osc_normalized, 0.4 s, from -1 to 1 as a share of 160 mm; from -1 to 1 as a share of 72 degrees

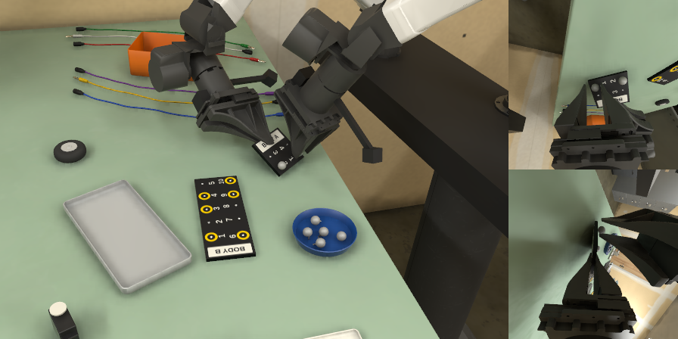R 447 -68 34, -16 86 -49, -25 45 86, 5. L 395 -32 24, 25 -44 -86, 93 35 9, 26. Camera 777 644 563, -32 -73 -60, -93 38 3

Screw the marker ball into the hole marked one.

[0.000, 0.000, 0.000, 0.000, 0.000, 0.000, 1.00, 0.000, -0.007, 0.013, -0.165, 0.297, 0.577, 0.31]
